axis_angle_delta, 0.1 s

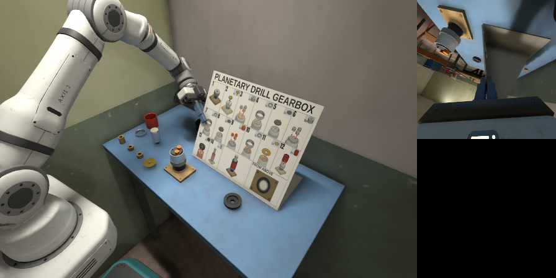R 590 -117 145, -41 -72 -56, 89 -19 -41, 2. Base. Camera 35 -482 593, 66 42 -63, 51 -86 -3

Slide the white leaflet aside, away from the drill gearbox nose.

position: -0.2 -1.1 0.1; rotation: 0.07 -1.00 0.06 0.4; gripper: 0.0
base: 0.0 0.0 0.0
